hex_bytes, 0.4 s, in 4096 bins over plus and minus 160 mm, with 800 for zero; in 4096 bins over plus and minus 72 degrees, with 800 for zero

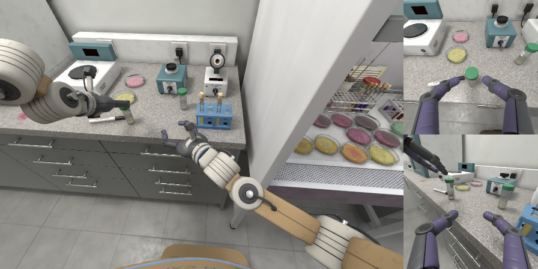R -93 414 382, -60 21 77, 79 0 62, 47, tips 0 -32 146, 0 32 147. L -278 355 433, 0 64 77, 100 0 0, 42, tips 0 30 145, 0 -29 146. Camera 481, 0 76 65, 100 0 0

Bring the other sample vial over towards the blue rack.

800801800800800800A008008008008008008007C37F99C28087F07FAA4580080E80D8007DE811
